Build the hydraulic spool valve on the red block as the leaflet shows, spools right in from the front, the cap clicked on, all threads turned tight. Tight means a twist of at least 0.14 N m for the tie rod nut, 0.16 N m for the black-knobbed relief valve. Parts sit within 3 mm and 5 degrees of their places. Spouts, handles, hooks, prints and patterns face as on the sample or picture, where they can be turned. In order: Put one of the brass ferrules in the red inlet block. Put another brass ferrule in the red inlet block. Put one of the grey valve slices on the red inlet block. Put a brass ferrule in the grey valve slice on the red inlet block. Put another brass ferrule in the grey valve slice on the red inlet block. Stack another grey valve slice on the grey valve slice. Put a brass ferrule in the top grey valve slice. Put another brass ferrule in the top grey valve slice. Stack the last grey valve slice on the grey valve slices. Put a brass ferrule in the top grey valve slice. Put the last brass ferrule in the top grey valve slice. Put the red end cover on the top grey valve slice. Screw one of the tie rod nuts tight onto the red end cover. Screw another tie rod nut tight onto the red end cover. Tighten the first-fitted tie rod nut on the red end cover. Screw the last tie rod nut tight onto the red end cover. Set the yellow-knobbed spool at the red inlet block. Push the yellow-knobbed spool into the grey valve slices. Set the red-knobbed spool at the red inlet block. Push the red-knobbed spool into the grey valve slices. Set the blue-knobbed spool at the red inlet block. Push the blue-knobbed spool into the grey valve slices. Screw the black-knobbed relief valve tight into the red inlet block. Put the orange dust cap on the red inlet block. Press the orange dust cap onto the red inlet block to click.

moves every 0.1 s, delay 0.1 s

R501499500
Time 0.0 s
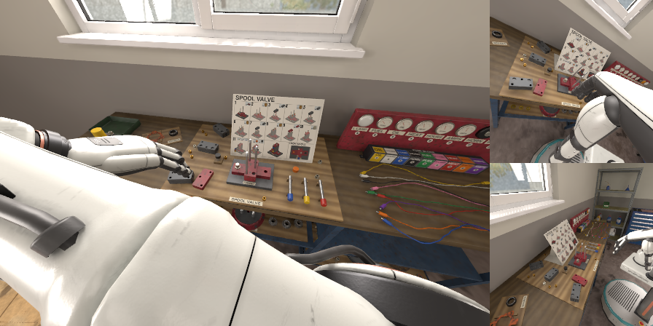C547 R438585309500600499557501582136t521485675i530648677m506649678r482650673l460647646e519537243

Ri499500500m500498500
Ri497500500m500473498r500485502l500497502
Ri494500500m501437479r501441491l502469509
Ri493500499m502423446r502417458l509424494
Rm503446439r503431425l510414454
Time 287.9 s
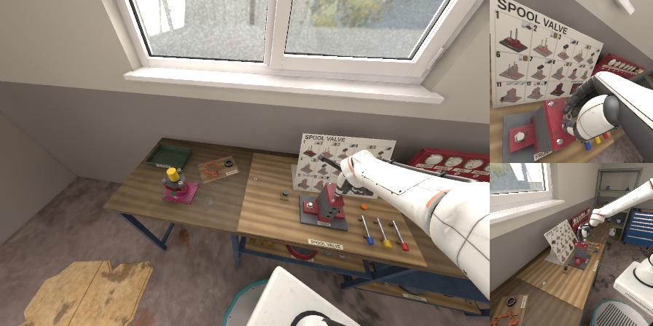C547 R600647348500600500579500562012t521550677i534582679m509585678r486557594l470556585e549531238

R500500499500517500500t501512496i499496498m500495497r500500496l501500496
R500500500500532500500t501506497i499498498m500496498r500500496l501501496
R500499501500540500500t501509497i499495498m500495498r500500496l501501496
R501499501500546500500t502518494i498492497m499491496r500500496l501501496
R501499500499549500500t504528489i497487495m499486494r500500496
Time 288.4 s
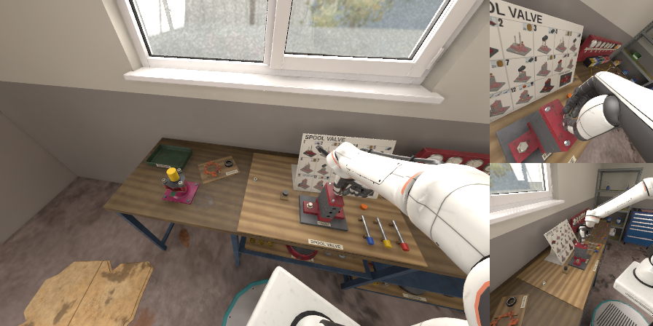C547 R600648348500600501597500525008t521553676i534581677m509584677r486557589l470557580e551532246

R501499500499552500500t504531487i497486494m499486493r499501496l500501497
R502499500499554500500i497485494m499486493r499501496l500501497
R502499499499555500500t503529488i497486495m499486494r499501496l500501497
R503499498500555501500t503528489i497487495r500501496l500501497
R503499498500555501500t503527489m500488494
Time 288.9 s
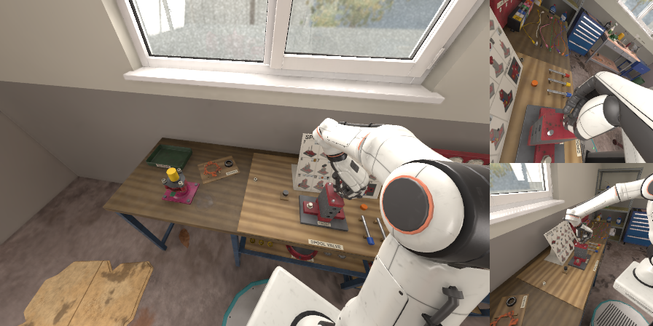C547 R600648348501600500575499434005t521554675i534579677m508582677r486558583l470558575e555542273

R502499498500555501500t503525490i498489496m501489495r500502498l500501498
R502499497501555501500t502523492i498490497m501491496
R502499497501555501500t502521492i498491496m500491496r499502499
R502499497501555501500t502519493i498492497m500492496
R502500497501555501500t502518494i498493497m500493497
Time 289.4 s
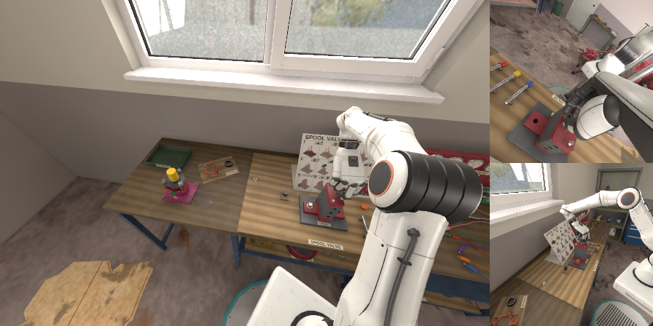C547 R601648348502600499482500402006t521553676i534579677m508582677r486560580l469559572e568555288

R502499496502553501500t502516494i498494498m500494497r500501499
R502499496502548501500t502514495i498495498
R501499497502532501500t501505498i500498499m500498499
Rt501500500i501500500m501500500r500499500
Rt501499500i500501500m500501500
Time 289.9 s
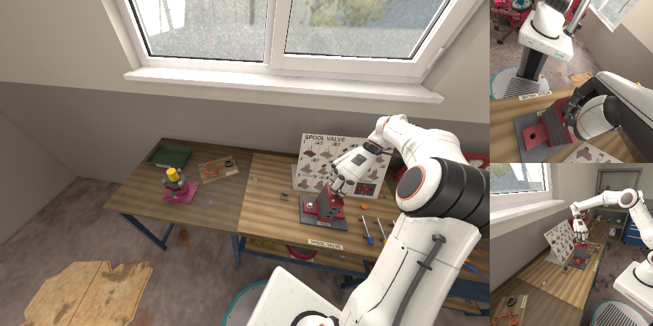C547 R601648348500600499413500451007t520553676i534579677m508582677r486561579l469559572e578555284

R500499498501500500500t501499500i500502500m500502500
Rt501498500i500503500m500503500
Ri500503500
Rm500502500
hold
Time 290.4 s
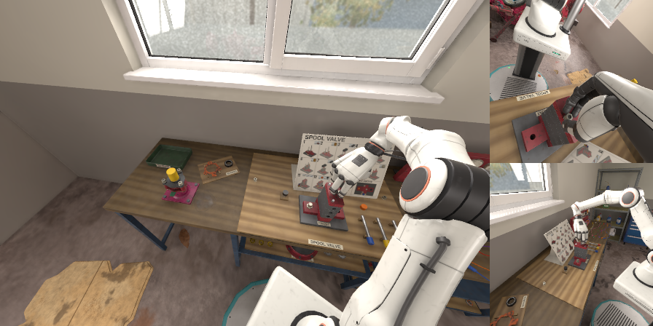C547 R601648348500600500412500453014t521549676i534583677m509586677r486560580l469559572e578554283

hold
R500498499500497500500t500498500i500501500m500499500r500499502l500499502
R500498499500481500500i500502501m500499501r500498509l501497508
R499498500500462500500l501498505
R498498501499451500500r500499506
R498498500499447500500r500500503l500500502
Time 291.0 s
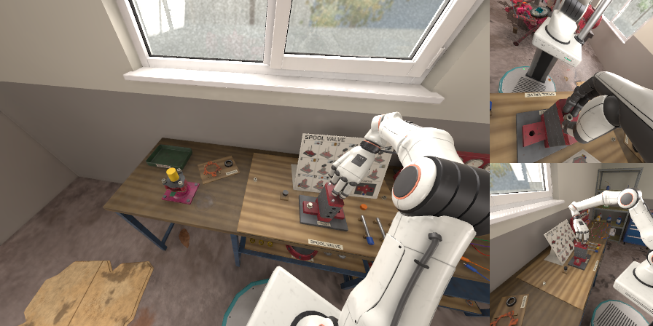C547 R601647348500600501429501430017t521548676i534585678m509586678r486558587l469557578e576556286

R498498500499445499500r500500503l501498504
R498498499499445499500t500499501m500501500r500500503l501498504
R498498499499444499500i500501500r500500503l501499503
R499497499499445498500r500499502l500500502
R499497499499445498500l500500502
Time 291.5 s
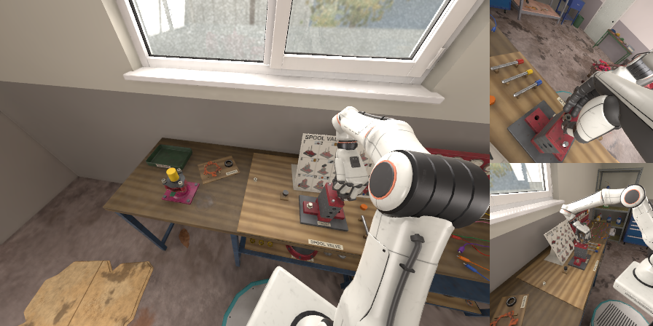C547 R600647348499600501523501403018t521547677i534585678m509586678r486558592l470555582e562550284

R499498499499445499500r500500501
R499499498500445499500
R499499498501446499500
R498499497501446500500
R498500497501448500500
